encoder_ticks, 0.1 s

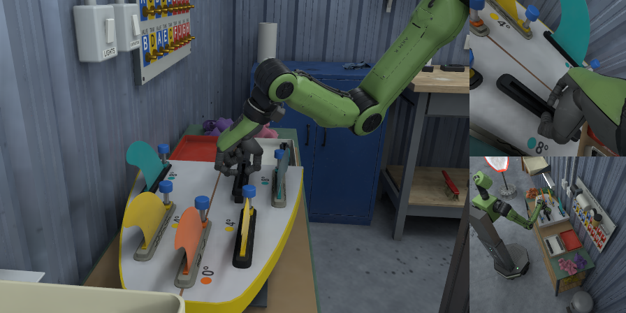R joints 19 21 98 -101 31, 505 -339 119, -25 1 -97, 76 -62 -20, 6, tips 18 31 108, 19 59 106, 6 45 63, -10 43 55. Torso joints 778. Base. Camera 978 338 485, -52 -77 -36, -83 55 1
2260,2290,3167,901,2406,6,18,31,108,19,59,106,6,45,63,-10,43,55,778,0,0,2048

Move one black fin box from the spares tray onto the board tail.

2259,2290,3167,902,2406,0,18,32,108,19,58,106,6,45,63,-10,43,56,778,0,0,2048
